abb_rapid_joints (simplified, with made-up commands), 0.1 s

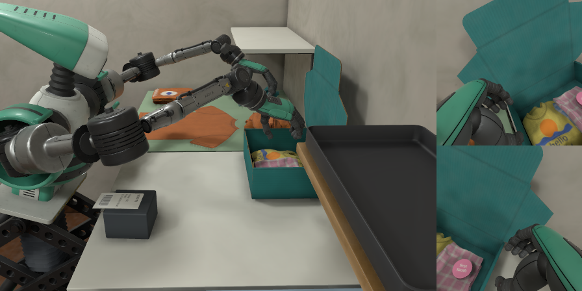R joints 124 28 -95 83 76 -54 61, 683 3 1015, 15 30 -94, 98 11 19, 46, tips 15 17 124, 21 77 125, 4 78 125, -12 80 122, -27 84 110. L joints 120 69 -85 94 87 -59 31, 642 310 1027, 19 -25 -95, -98 0 -20, 48, tips 15 -16 124, 21 -78 125, 4 -78 125, -13 -78 122, -28 -81 109. Torso joints 143. Base. Camera 566 -1029 1418, -5 92 -40, 100 5 0
T_ROB_R: MoveAbsJ [124.1,27.8,-95.3,82.5,76.3,-53.8,61.0], v10, fine, tool0;
T_ROB_R: g_MoveTo 45.8;
T_ROB_R: Set_thumb [15.0,16.8,124.5];
T_ROB_R: Set_index [21.2,77.2,125.5];
T_ROB_R: Set_middle [4.0,78.0,125.4];
T_ROB_R: Set_ring [-12.0,79.7,121.9];
T_ROB_R: Set_little [-27.4,84.1,109.6];
T_ROB_L: MoveAbsJ [120.0,69.3,-85.4,94.2,86.6,-58.5,31.1], v10, fine, tool0;
T_ROB_L: g_MoveTo 47.7;
T_ROB_L: Set_thumb [14.9,-15.5,124.4];
T_ROB_L: Set_index [21.1,-78.3,125.4];
T_ROB_L: Set_middle [4.1,-78.2,125.1];
T_ROB_L: Set_ring [-12.6,-78.4,121.5];
T_ROB_L: Set_little [-27.7,-80.7,109.4];
Set_torso [142.9];
Set_base [0.0,0.0,0.0];

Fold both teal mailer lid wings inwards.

T_ROB_R: MoveAbsJ [125.2,29.5,-97.2,83.6,73.7,-52.2,70.2], v100, fine, tool0;
T_ROB_R: g_MoveTo 47.7;
T_ROB_R: Set_thumb [15.1,15.1,124.5];
T_ROB_R: Set_index [20.9,78.5,125.5];
T_ROB_R: Set_middle [3.7,78.1,125.4];
T_ROB_R: Set_ring [-12.0,79.9,121.9];
T_ROB_R: Set_little [-27.5,81.2,109.5];
T_ROB_L: MoveAbsJ [121.8,70.4,-88.2,93.1,85.6,-55.7,38.2], v150, fine, tool0;
T_ROB_L: g_MoveTo 48.0;
T_ROB_L: Set_thumb [15.0,-15.3,124.4];
T_ROB_L: Set_index [21.0,-78.4,125.4];
T_ROB_L: Set_middle [4.1,-78.2,125.0];
T_ROB_L: Set_ring [-12.6,-78.6,121.5];
T_ROB_L: Set_little [-27.6,-80.9,109.4];
Set_base [0.1,0.0,0.0];
